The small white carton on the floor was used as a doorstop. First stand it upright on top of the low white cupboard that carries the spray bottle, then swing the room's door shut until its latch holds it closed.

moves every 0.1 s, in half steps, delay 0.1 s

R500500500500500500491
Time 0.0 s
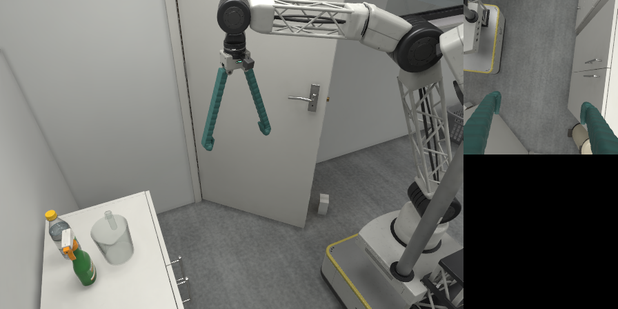C539 R501665474500600500408500461190e627583474

R506508506498500500500
R513520515496502498481
R524536528492502497500
R532552536488502495472
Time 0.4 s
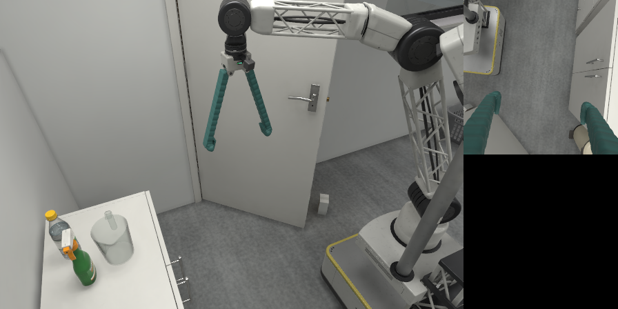C539 R503669477501600497408500462185e629582476

R543566545486504495500
R551584550486506495476
R561588552486506495500
R565588553486506495485
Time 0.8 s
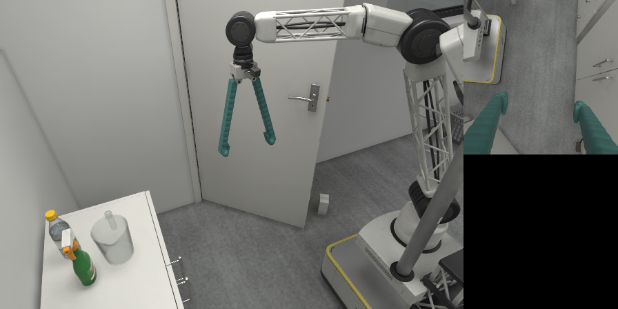C539 R513686487505599486406499465152e636580483

R569588551488506495500
R571588547492508495486
R573586543494508496500
R575584541496506496486
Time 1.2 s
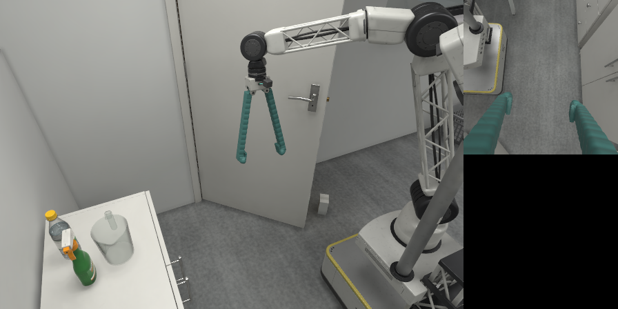C539 R528705497506597477404499470134e644577489

R579584540496506496500
R584582538498508498487
R586578538500508498500
R588576534502508498491
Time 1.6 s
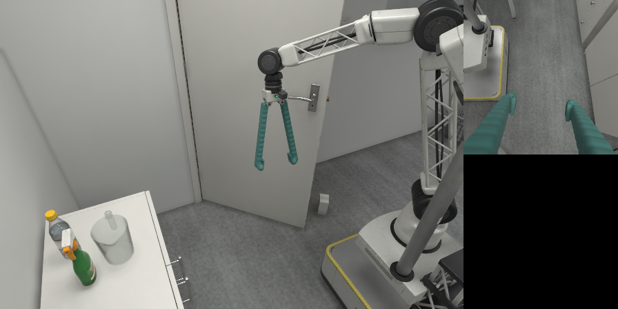C539 R546723505506596472403499476116e652575492

R590574532502508498500
R596570533504508498500
R596568535506508498500
R598564533506510498500
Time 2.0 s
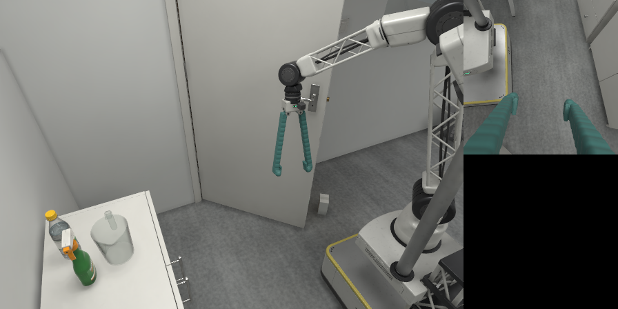C539 R565738512503596472402498483111e662573492

R600562533508510497500
R602562535508508497500
R602558537510508497500
R602558539510510497500
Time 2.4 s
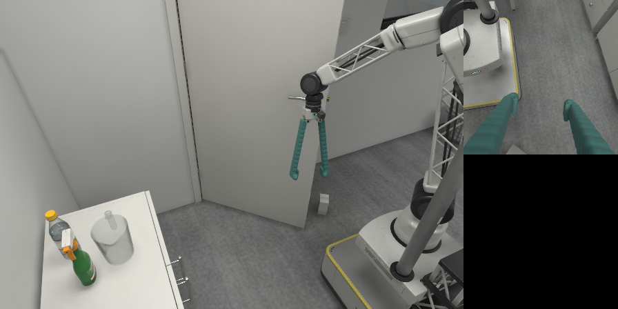C539 R587752520501597475401498490111e672571492

R599554541510510497500
R599556545510510497500
R599554549510510497500
R596554555510510495500
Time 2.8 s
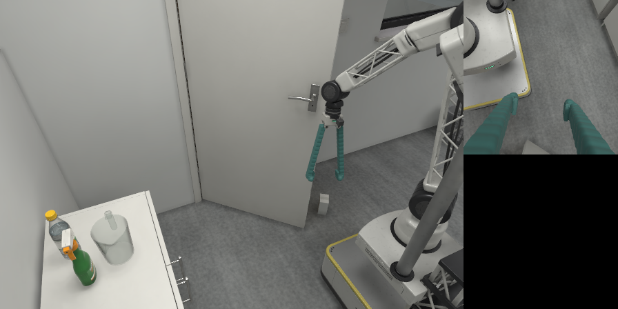C539 R608764529498598479400498498111e679570491

R592556560510510495500
R588558564510508495500
R584560568508508495500
R577562573508508495500
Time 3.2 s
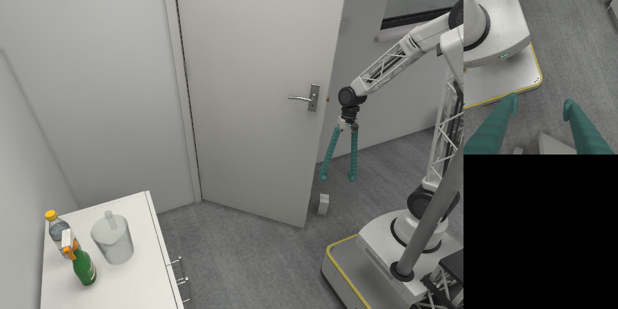C539 R627776542497598483400498506111e680571499

R573564579506508494500
R564564585506508494500
R558570586504508494500
R552572588502506494500
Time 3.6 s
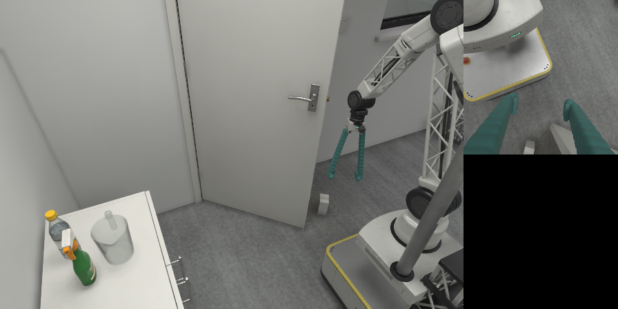C539 R641790559496599484401498512111e676575519

R546574591500506494500
R540574593500504496500
R536576595500504496500
R530578594498504496500
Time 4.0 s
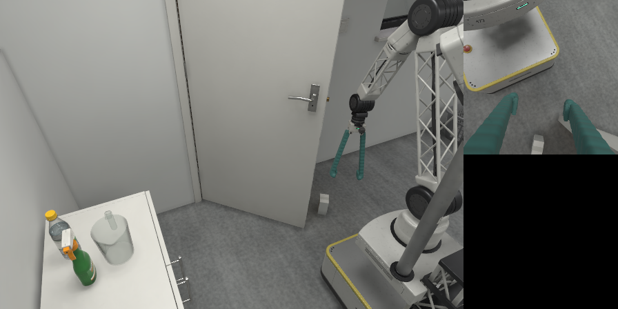C539 R650806578496598481401499516111e673586547

R524582594498504498500
R519582596496504498500
R516582593496504500500
R512586593496502500500
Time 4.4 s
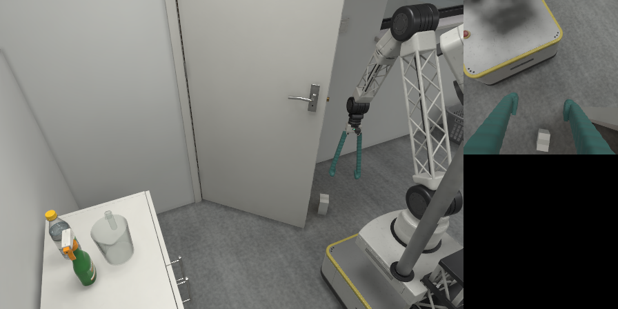C539 R655823597495597475402500519111e673602575

R510588593496502500500
R506588591494502502500
R504588588494502502500
R502590586494502502500
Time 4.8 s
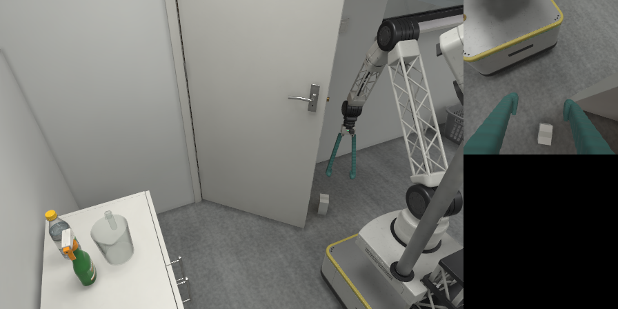C539 R657841616494595468402500520111e674623600

R498592584494502502500
R496594582494502502500
R493596578494502504500
R491598576494502504500
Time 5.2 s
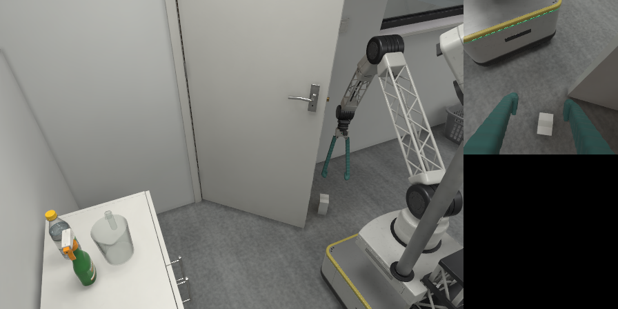C539 R657861633492592460402501521111e674648620

R491598572494502504500
R490600563494502504500
R490598553494502504500
R489592543496500502500
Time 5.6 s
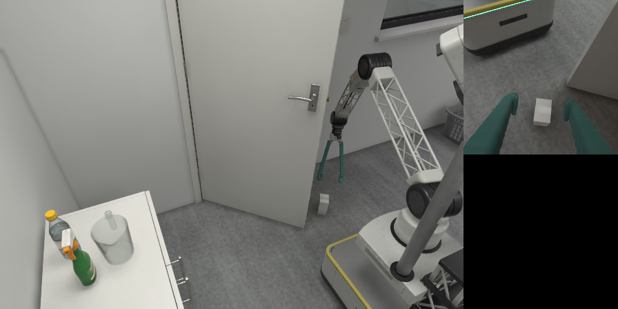C539 R655882647490588453403501522111e675676636

R488580531498500502500
R489568517
R493556508502502502500
R494540500
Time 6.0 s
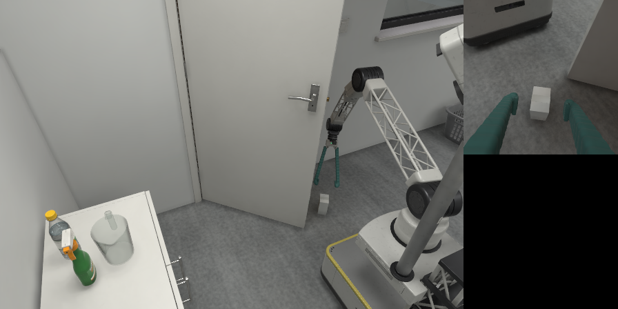C539 R653897651489586450402501522111e674694642

R496526498
R498510498
hold
hold
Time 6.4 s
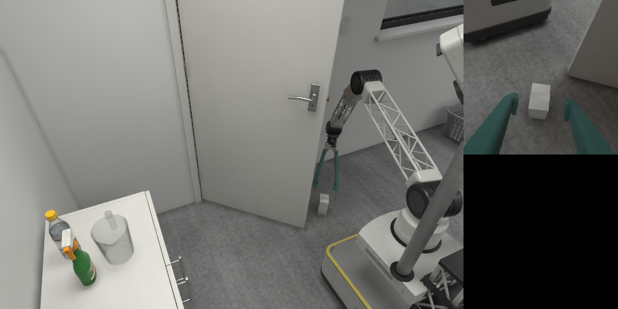C539 R653901651489587451403500523111e674696642

hold
R499516492
R497536482
R494556474
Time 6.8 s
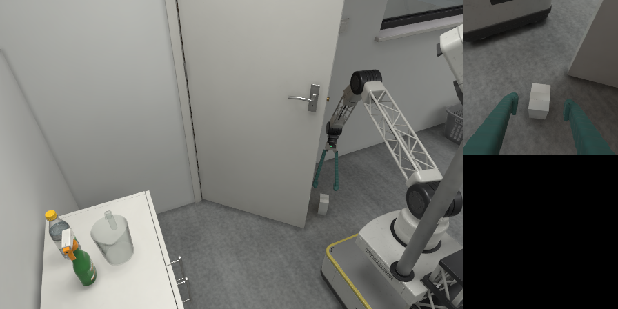C539 R652904649489587451403500523111e673698643

R494564470500500500488
R492570465
R492568467500500500476
R494558472
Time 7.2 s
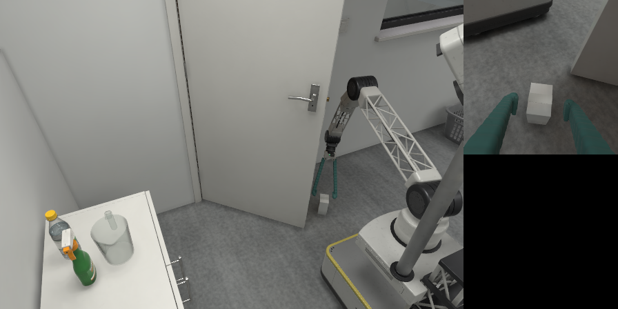C539 R651918642489586451403500522111e671709645

R496546476502500500465
R497532482
R497522488
R498510494
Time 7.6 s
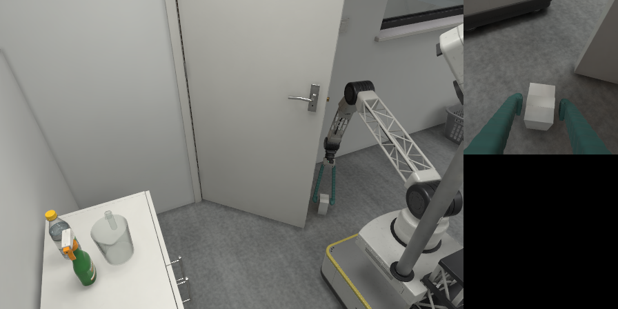C539 R650926638489586451403500522081e669714646

hold
hold
R500500502500502500481
hold
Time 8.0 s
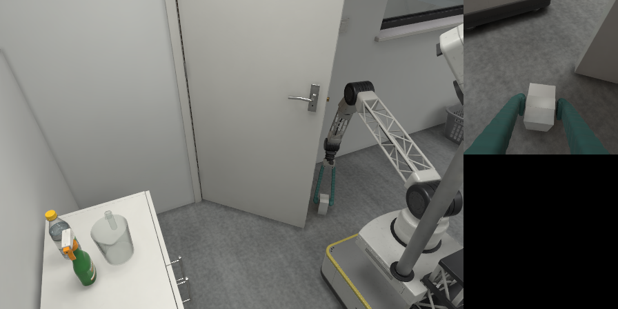C539 R650927638489587451403500523076e669714646

R500500500500500500500
hold
hold
hold
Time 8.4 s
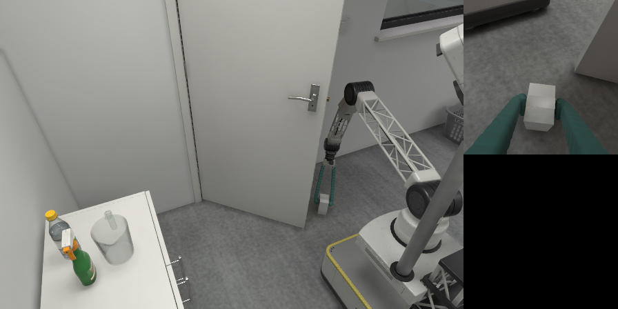C539 R650927638489587451403500523062e669714646

hold
hold
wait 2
R498478500
R498452496
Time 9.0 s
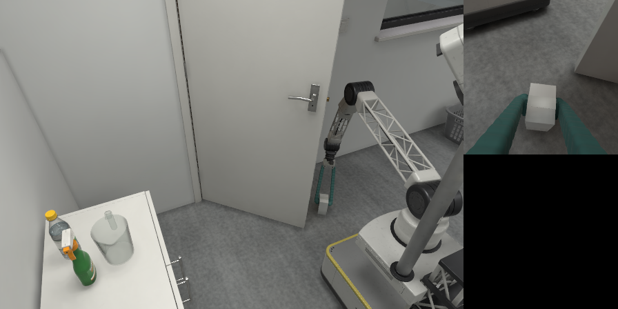C539 R650926638489587451403500523060e669713646

R501422492500502500500
R501402480500504500500
R500378468500506500500
R499364452498508500500
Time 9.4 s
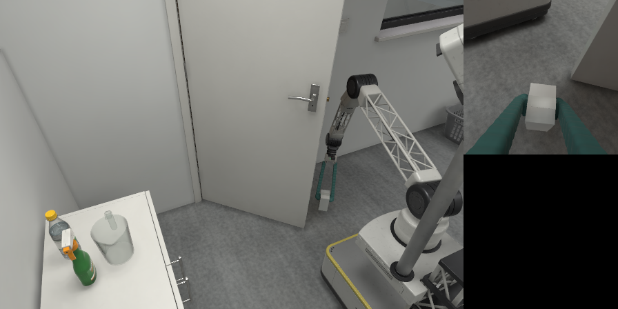C539 R650909635487587453403500525060e671692641

R498360442496510500500
R495362433496512500500
R493366427494514500500
R491372423494514502500
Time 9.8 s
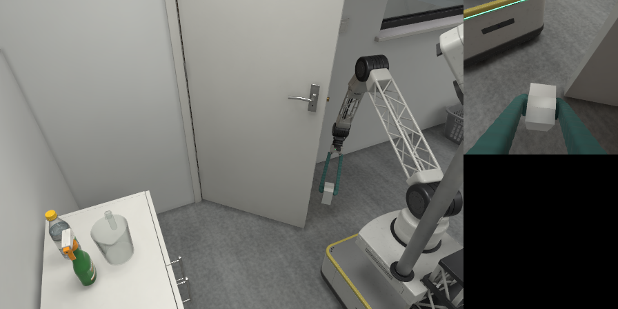C539 R649880622484588455406499533060e673661628

R490378419494514502500
R486380417494514502500
R482382415494514500500
R480386412494514500500
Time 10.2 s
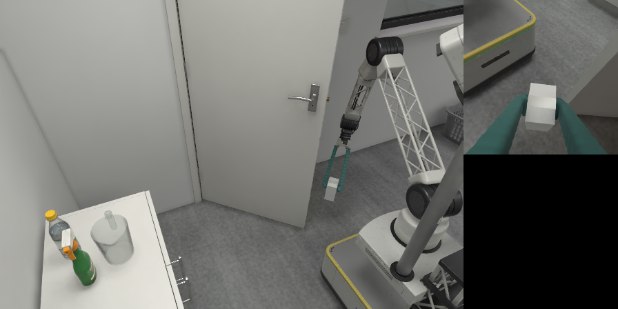C539 R647854605478588457410499543060e676635611

R476388412496514502500
R472392414496514502500
R468394414494516502500
R464398413494516502500
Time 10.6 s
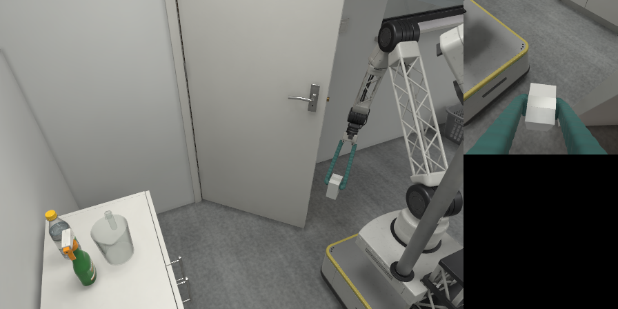C539 R642831586474588460415499553060e676612589

R460400413494514502500
R454402415494512502500
R450406418496512502500
R443408420496514502500
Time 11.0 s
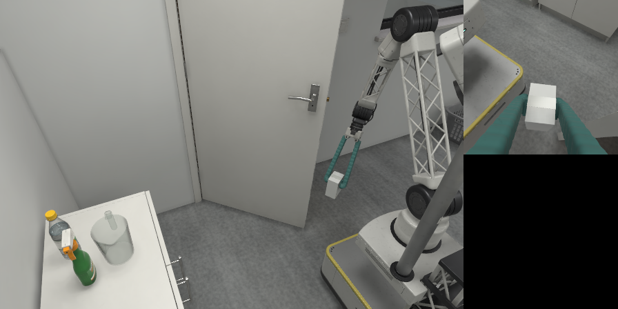C539 R633810568470588462422500562060e675594563

R437408419496514504500
R429408419496512504500
R423408419496512504500
R415412424496512504500
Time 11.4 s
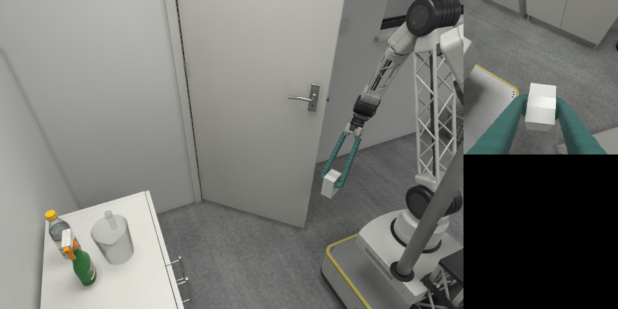C539 R619791551467588466428500570060e674580533

R411418428496510504500
R406424433496510504500
R406428439496508506500
R406432443496508506500
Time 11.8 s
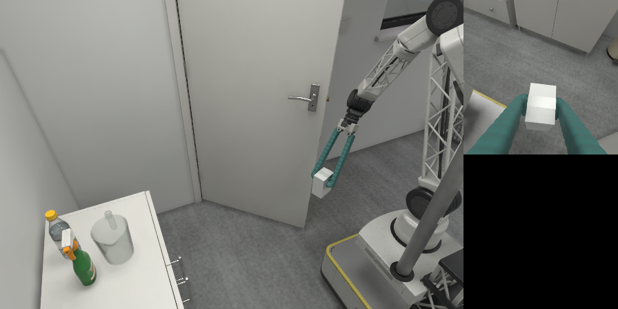C539 R601774536465588469434500575060e676573507

R403438449496508506500
R401442453496506506500
R399446455496506506500
R393446456
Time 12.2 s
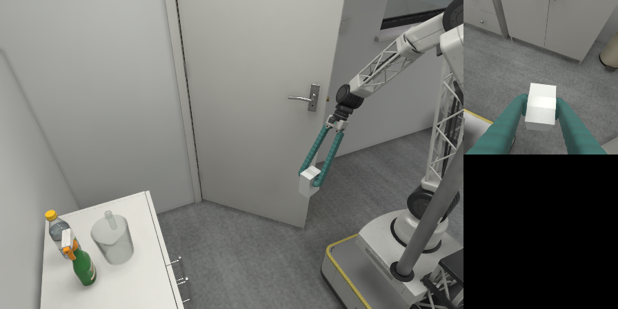C539 R580761525463588470437500578060e677570495

R389446458495504508500
R381446458496504506500
R373446459496504506500
R363448458498504506500
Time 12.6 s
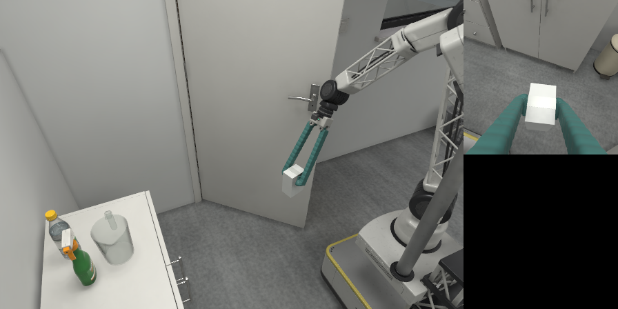C539 R557750516462588471440500580060e673571491

R358448460
R356450460496502506500
R356452464496502506500
R354454466
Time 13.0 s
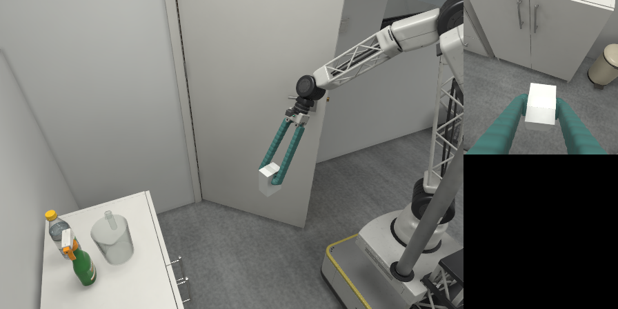C539 R528740507462588472441501581060e661573492

R352456464497502508500
R352460466
R352458466
R350460466496502506500
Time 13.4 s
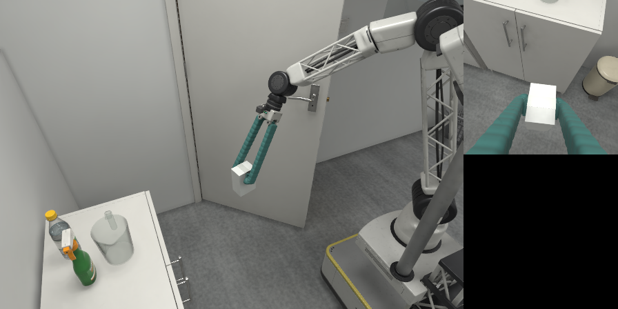C539 R498731500461588472442500582060e643578492

R350462466
R350464466498502506500
R350466466
R350468464
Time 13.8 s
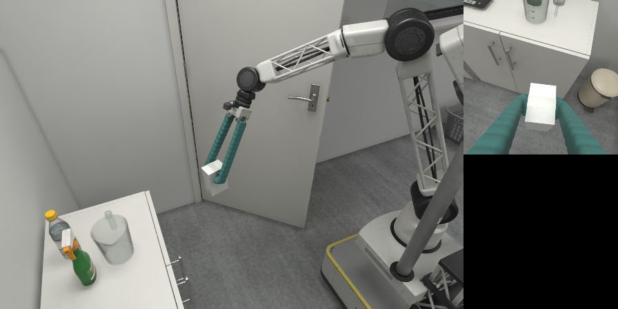C539 R467723493462588472443501582060e622587493

R350468466497502508500
R350468464
R352472462498502506500
R354478460498504506500
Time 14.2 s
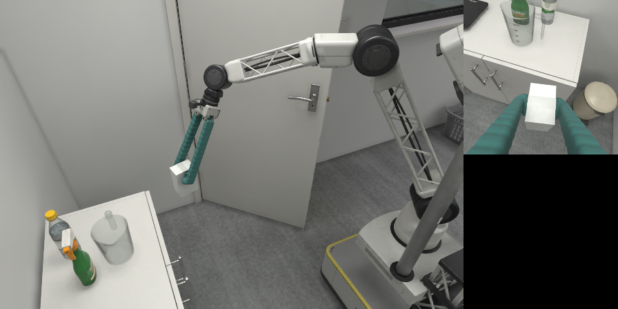C539 R436716485461588472443501582060e598600492

R358478460
R368482463
R378490466498502506500
R388494466498504506500
